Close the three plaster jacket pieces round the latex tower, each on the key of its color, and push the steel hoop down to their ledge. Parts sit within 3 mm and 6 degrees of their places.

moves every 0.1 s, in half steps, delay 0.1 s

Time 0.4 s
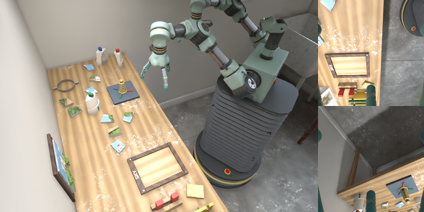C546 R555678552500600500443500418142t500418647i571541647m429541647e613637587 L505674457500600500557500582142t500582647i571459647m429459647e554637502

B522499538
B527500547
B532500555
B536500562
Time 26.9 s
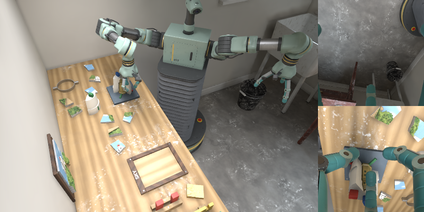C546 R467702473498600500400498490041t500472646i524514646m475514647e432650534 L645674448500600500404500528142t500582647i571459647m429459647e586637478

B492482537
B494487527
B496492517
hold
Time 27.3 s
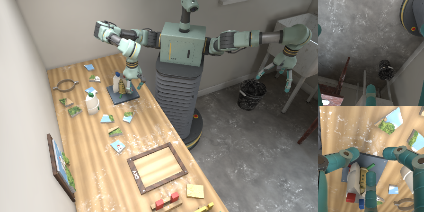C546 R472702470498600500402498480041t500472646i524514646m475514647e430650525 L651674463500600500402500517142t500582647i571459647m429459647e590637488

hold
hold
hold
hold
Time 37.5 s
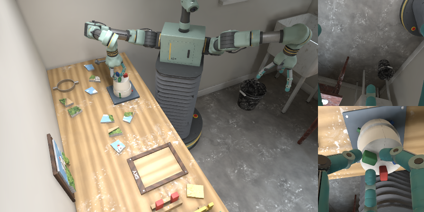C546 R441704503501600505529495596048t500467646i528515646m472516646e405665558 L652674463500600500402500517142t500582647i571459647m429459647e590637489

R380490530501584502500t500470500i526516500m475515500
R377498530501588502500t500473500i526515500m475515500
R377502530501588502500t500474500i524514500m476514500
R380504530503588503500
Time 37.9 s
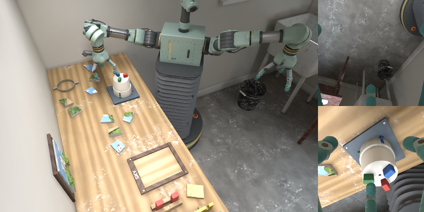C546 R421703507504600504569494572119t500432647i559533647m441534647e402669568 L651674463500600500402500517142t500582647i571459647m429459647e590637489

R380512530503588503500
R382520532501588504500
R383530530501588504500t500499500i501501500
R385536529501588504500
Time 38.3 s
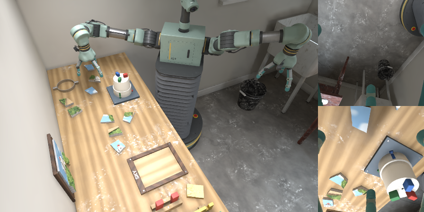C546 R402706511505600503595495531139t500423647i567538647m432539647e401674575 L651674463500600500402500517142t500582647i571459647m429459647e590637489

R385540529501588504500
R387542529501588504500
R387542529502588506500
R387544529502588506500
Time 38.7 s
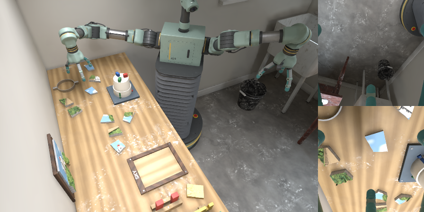C546 R383713515504600502598496482140t500422647i568539647m432539647e400679578 L651674463500600500402500517142t500582647i571459647m429459647e590637489

R387544529499588506500
R389544528499588506500
R395552529499588506500
R405558526499586506500
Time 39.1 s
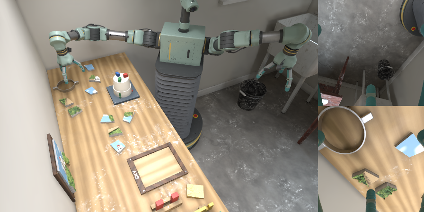C546 R367720519503600501582498442140t500422647i568539647m432539647e399681578 L651674463500600500402500517142t500582647i571459647m429459647e590637489

R424564520499578506500
R443560515499566506500
R466542509501544504500
hold
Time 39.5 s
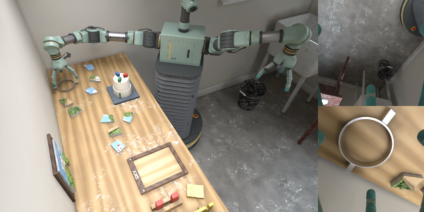C546 R354731522501600500551500414140t500422647i568539647m432539647e399683575 L651674463500600500402500517142t500582647i571459647m429459647e591637489

hold
hold
hold
R503514503
R503532503t500504500i497498500m503498500
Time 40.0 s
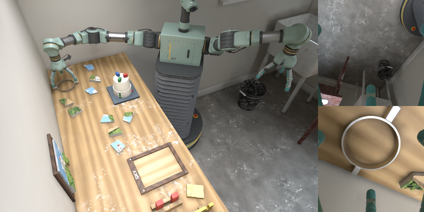C546 R353733522500600500545500411140t500422647i568539647m432539647e399684574 L651674463500600500402500517142t500582647i571459647m429459647e591637489

R503550503t500505501i494497502m506497502
R503558503t500515503i481489504m519489504
R504554502t500505499i496498499m504498499
R504546502t500507499i494497498m506497498
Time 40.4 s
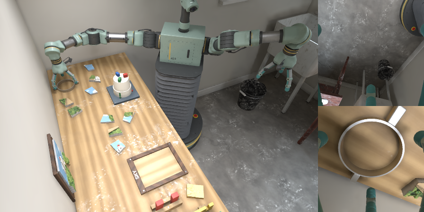C546 R353741522500600501545500411118t500431649i557533649m443533649e399687576 L651674463500600500402500517142t500582647i571459647m429459647e591637489

R501530502t500503498i498499497m502499497
R501514502t500506500i499500499m501499499
Rt500506500i497498500m503498500
Rt500502500i501500500m499500500
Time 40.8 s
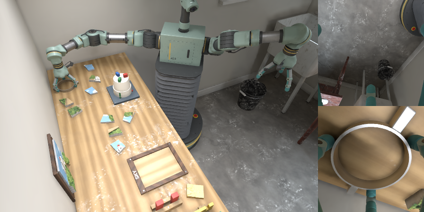C546 R353746522500600500545500411112t500437647i556532647m445532647e399689576 L651674463500600500402500517142t500582647i571459647m429459647e591637489

Rt500510500i482489500m517490500
Rt500525499i464479495m536479495
Rt500538495i450471487m549472487
Ri452473487
Rt500535496i454475489m544476489
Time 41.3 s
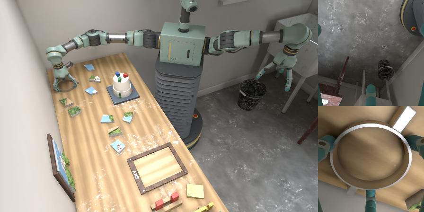C546 R352746522500600500545500411106t500439647i553530647m447529647e399689576 L651674463500600500402500517142t500582647i571459647m429459647e591638489

Rt500531497i459477492m540479492
R503486503t500523499i467482496m532483496
R503466503t500518500i474485498m526487498
R508434501498496501500t500514500i479488499m521490499
R522400498498490501500t500511501i482490500m517492500e502466496
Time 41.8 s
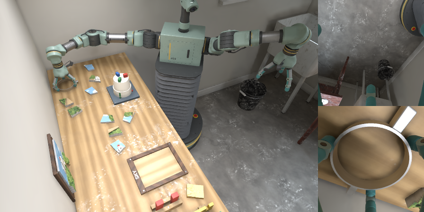C546 R352744523500600500545500411107t500438647i554530647m447530647e399688576 L651674463500600500402500517142t500582647i571459647m429459647e591638489

R552384494500476500500t500510500i484492500m516493500
R588390491500460500500t500511500i483491500
R618404487500446500500t500515500i479489499m520491499
R635418486500436500500t500518500i476487499m523489499
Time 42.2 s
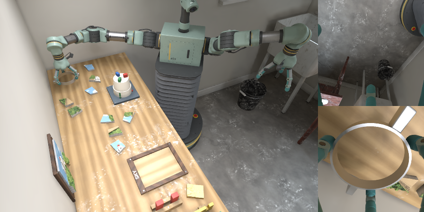C546 R361728521500600500558500418108t500437647i554530647m447530647e399684578 L651674463500600500402500517142t500582647i571459647m429459647e591638489

R641422483502432499500t500519500i474486498m525488498
R642424485502430499500
R644424484502430499500
R644424484502430499500e505460483
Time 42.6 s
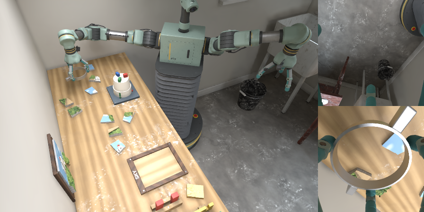C546 R385714518500600500586500448107t500438647i554530647m447530647e399682582 L651674463500600500402500517142t500582647i571459647m429459647e591638489

R645428483502430499500e506450479
R648438483502430499500e509444472
R654452483502430499500
R657472484502430499500
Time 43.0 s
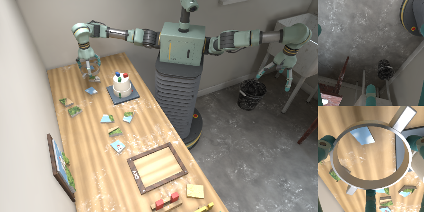C546 R408704515499600500599501484107t500438647i554530647m447530647e400675578 L651674463500600500402500517142t500582647i571459647m429459647e590637489

R660484481502430499500
R660494481500430497500
R657500481500434497500
R648508483500438497500
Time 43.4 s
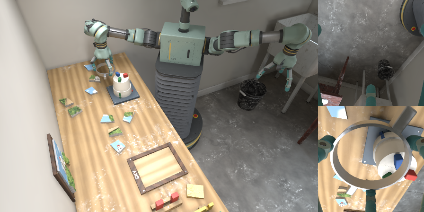C546 R433703512499600500597501522107t500438647i554530647m447530647e402669569 L651674463500600500402500517142t500582647i571459647m429459647e590637489

R619518488500450497500
R577530494500468497500
R540530498e502508477
R516522500e499506493
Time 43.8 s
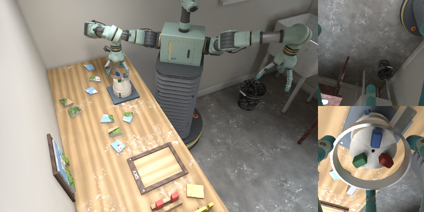C546 R448707510499600500590501543107t500438647i554530647m447530647e404668561 L651674463500600501402500517142t500582647i571459647m429459647e590637489

hold
hold
hold
hold
hold
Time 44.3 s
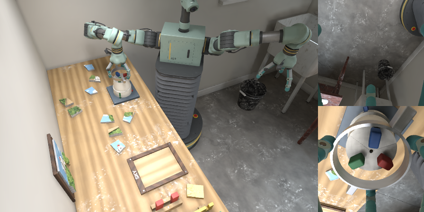C546 R448709510500600500590500543107t500438647i554530647m447530647e404668561 L651674463500600500402500517142t500582647i571459647m429459647e590637489

R503514503500498500500
R504532505498496501500
R504548505
R503554503
R501558502
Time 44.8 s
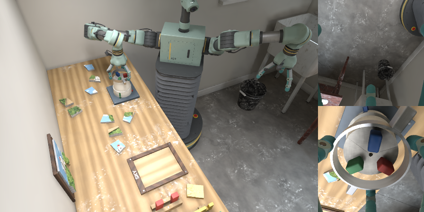C546 R448714510499600500589500545107t500438647i554530647m447530647e403671561 L651674463500600500402500517142t500582647i571459647m429459647e590637489

R501558502
R501552502
R503542503
R503532503
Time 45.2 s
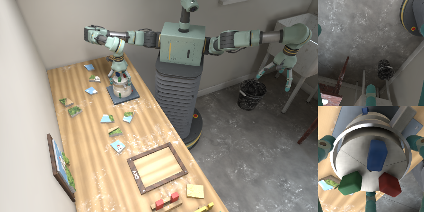C546 R448724510499600500589501545107t500438647i554530647m447530647e402676562 L651674463500600500402500517142t500582647i571459647m429459647e590637489

R503526503
R501520502
R501518502
R501518502
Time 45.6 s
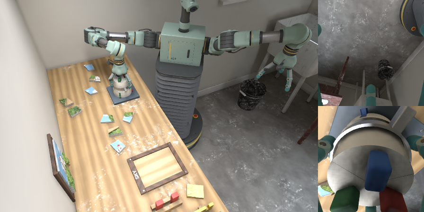C546 R448728510499600500589501545107t500438647i554530647m447530647e402678562 L651674463500600500402500517142t500582647i571459647m429459647e590637489

R501516502
R503512503
hold
hold
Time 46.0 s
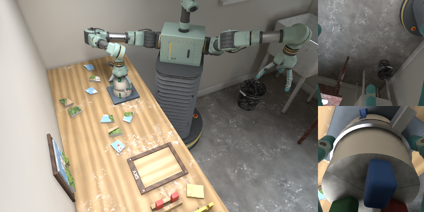C546 R448731510499600500589501545107t500438647i554530647m447530647e401679562 L651674463500600500402500517142t500582647i571459647m429459647e590637489

Rt501517500i476486499m524490499
hold
Rt501516500i477487499m523490499
Rt500508501i488493501m511495501
R501500502t500501500i499500500m500499500
Rt500499500i501501500m499501500
R501496502t500498500i502502500m498501500
Rt500497500i503502500m497502500
R501492502t500492500i506504500m493504500
R503480503t500492500i506504500m492505500
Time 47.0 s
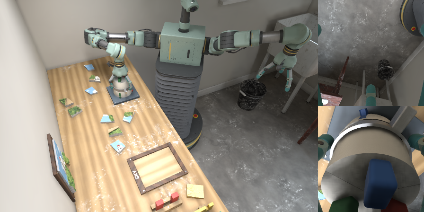C546 R448731510499600500589501545117t500433647i558533647m443532647e401679562 L651674463500600501402500517142t500582647i571459647m429459647e590637489

R503460503t500495500m494504500
R501428502
R501394502e512448493
R501366507
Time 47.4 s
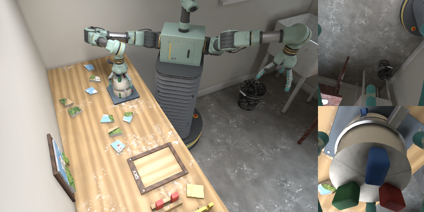C546 R448722510500600500589501545128t500428647i562536647m437536647e402675561 L651674463500600500402500517142t500582647i571459647m429459647e590637489

R500350516
R497358544
R491380582
R487408614
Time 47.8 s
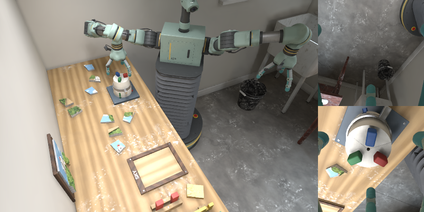C546 R448700515499600499589501545128t500428647i562536647m437536647e404665565 L651674463500600501402500517142t500582647i571459647m429459647e590637489

R484426629
R485444618
R491458590
R495474558
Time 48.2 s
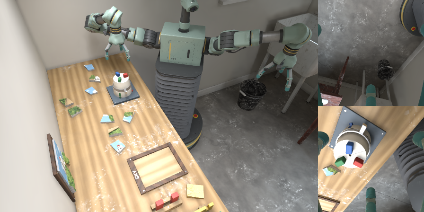C546 R445689534500600499589501545128t500428647i563536647m437536647e403665578 L651674464500600500402500517142t500582647i571459647m429459647e590637489

hold
hold
hold
hold
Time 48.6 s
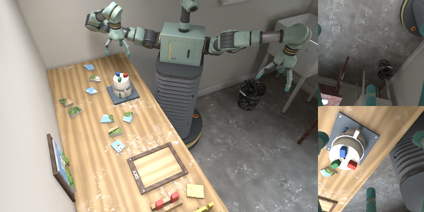C546 R445688537500600499589501545128t500428647i562536647m437536647e403665580 L651674463500600501402500517142t500582647i571459647m429459647e590638489

hold
hold
hold
hold
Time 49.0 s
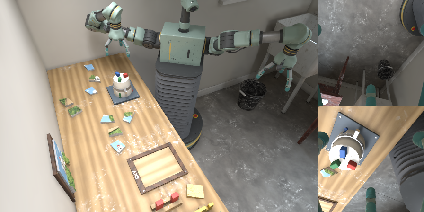C546 R445688537500600500589501545128t500428647i562536647m437536647e403665580 L651674463500600500402500517142t500582647i571459647m429459647e590638489

hold
hold
hold
hold
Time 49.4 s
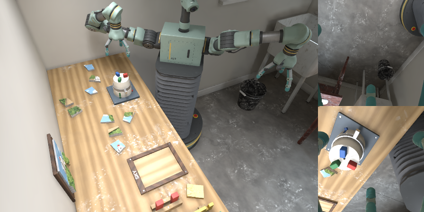C546 R445688537499600500589501545128t500428647i562536647m437536647e403665580 L651674463500600500402500517142t500582647i571459647m429459647e590637489

done
